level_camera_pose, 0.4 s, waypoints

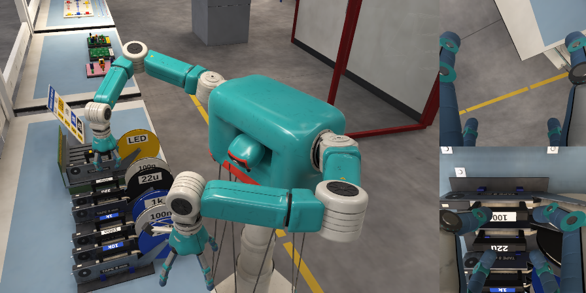R -400 797 1033, 0 100 0, 90 0 -43, 60, tips 0 -37 123, 36 0 123, 0 37 123, -36 0 123. L -55 677 506, 0 100 0, -64 0 77, 126, tips 0 73 123, 73 0 123, 0 -73 123, -73 0 123. Base. Camera 1848, 1 57 82, 100 -2 0
R400699508500600500590500457060t500500500i500500500m500500500r500500500 L486669376500600500436500577126t500500500i500500500m500500500r500500500 B500500500

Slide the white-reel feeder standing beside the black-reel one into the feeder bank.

R401706506500600500590500457060 L486669377
